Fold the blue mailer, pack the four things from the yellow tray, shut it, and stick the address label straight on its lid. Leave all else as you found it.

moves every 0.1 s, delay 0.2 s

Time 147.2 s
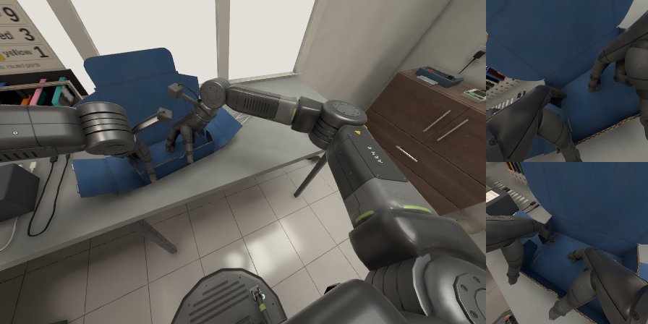C552 R460601336483577439429533562096t515487623i524606624m506606625r490540566l479539560e560558326 L438602325510599495563490423096t509528614i521394624m504394625r487393622l471395602e394523258 E476540

Rt500502501m495518496 Lt498497502
Lt497500500
L499500499
hold
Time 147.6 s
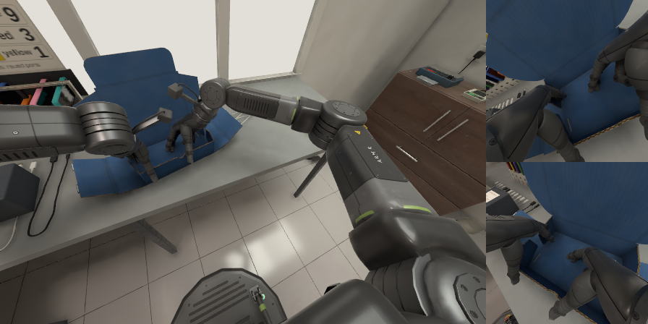C552 R460601336483577438429533562096t515488623i524606624m506607625r490540566l479539560e560558326 L438602325510599495563489423096t511526617i521394624m504394625r487393622l471395602e394523258 E476540

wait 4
Rt500499500
Rm495517496
hold
Rt500501500 L499500500500500499500t499495502
Lt499491504
hold
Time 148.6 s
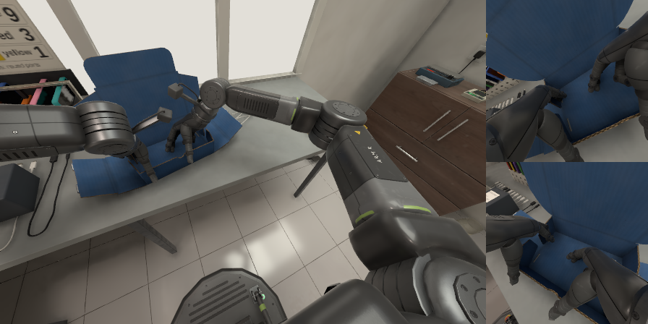C552 R460601336483577438429533562096t515487623i524606624m506607625r490540566l479539560e560558326 L438602325510599495563489423096t510527616i521394624m504394625r487393622l471395602e394523258 E476540

Rt499503501 L499501499t499496502
Lt499500500m498500500r503503501
hold
Lr503502501
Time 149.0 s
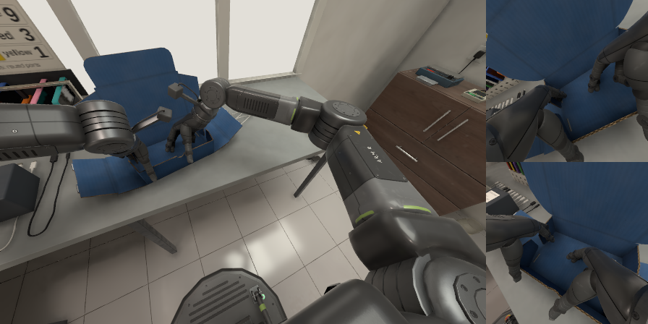C552 R460601336483577438429534561096t515488623i524606624m506607625r490540566l479539560e560558326 L438602325511599494563489423096t510521619i521394624m504394625r487393622l471395602e394523258 E476540

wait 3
Lt505489504i500501500m500501500r500504499l501503502
Rm495517497 Lt505484506i500504501m500503500r500507499l501505503
Rt500501500 Lt504485506m500503501
hold
Rt500499500m495517496
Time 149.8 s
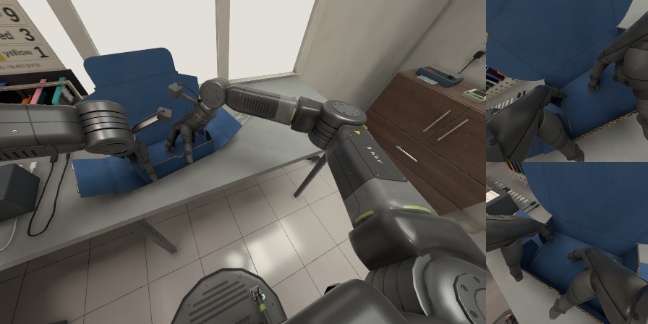C552 R460601336483577438429534562096t515488623i524606624m506607625r490540566l479539560e560558326 L438602325511599494563489423096t513516621i521396625m505394625r487396621l472398603e394524258 E476540

Lt501495502i500499500m499500500
Rm494509497 Lt501498501i500498500
Rm494506498 Lt501498501
Rm493504499 Lt501498501i500499500
